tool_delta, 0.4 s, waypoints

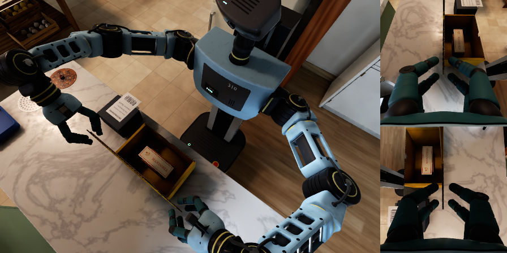R -270 516 219, 41 85 -32, -61 0 -79, 18, tips 19 -16 131, 19 18 131, -19 17 131, -19 -18 131. L -7 541 17, -57 68 45, 62 0 79, 16, tips 19 16 131, 19 -16 131, -19 -16 131, -19 16 131. Base. Camera 1616, 3 90 43, 100 -3 0

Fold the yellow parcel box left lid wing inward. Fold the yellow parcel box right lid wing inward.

R499499512499501501489t500506500i500494500m500494500r500506500 L500499530500500500489t500494500i500506500m500505500r500495500 B500500500
